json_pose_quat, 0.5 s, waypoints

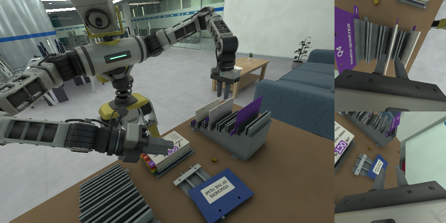R 536 -71 236, 36 81 -46, 47 26 84, 28. L 435 315 218, 0 -1 -100, -100 0 0, 25. Base. Camera 795 -216 544, -71 45 -54, 59 80 -11
{"right": {"position": [0.536, -0.071, 0.236], "rotation": [0.024, 0.314, 0.795, 0.519], "gripper": 0.028}, "left": {"position": [0.435, 0.315, 0.218], "rotation": [0.002, 0.706, -0.708, 0.006], "gripper": 0.025}, "base": [0.000, 0.000, 0.000]}

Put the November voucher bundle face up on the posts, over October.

{"right": {"position": [0.535, -0.070, 0.236], "rotation": [0.025, 0.313, 0.792, 0.524]}, "left": {"position": [0.435, 0.320, 0.209], "rotation": [0.000, 0.706, -0.708, -0.002]}}
